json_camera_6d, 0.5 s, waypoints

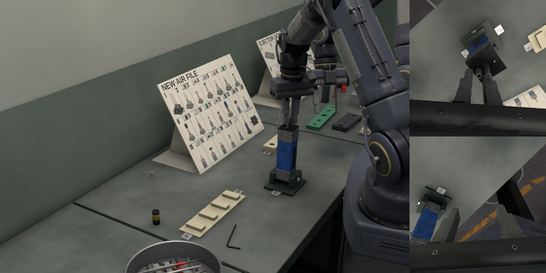R 371 -82 1495, 6 100 7, 99 -7 11, 55. L 238 -47 1376, 1 91 40, -96 13 -25, 14. Base. Camera 721, -2 -91 -41
{"right": {"position": [0.371, -0.082, 1.495], "rotation": [-0.112, -0.061, 0.992, 0.992, -0.065, 0.108], "gripper": 0.055}, "left": {"position": [0.238, -0.047, 1.376], "rotation": [0.279, 0.384, -0.880, -0.960, 0.125, -0.249], "gripper": 0.014}, "base": [0.000, 0.000, 0.000]}

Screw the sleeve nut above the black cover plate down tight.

{"right": {"position": [0.371, -0.082, 1.495], "rotation": [-0.112, -0.061, 0.992, 0.992, -0.065, 0.108], "gripper": 0.055}, "left": {"position": [0.243, -0.047, 1.375], "rotation": [-0.530, 0.350, -0.772, -0.848, -0.196, 0.493], "gripper": 0.000}, "base": [0.000, 0.000, 0.000]}
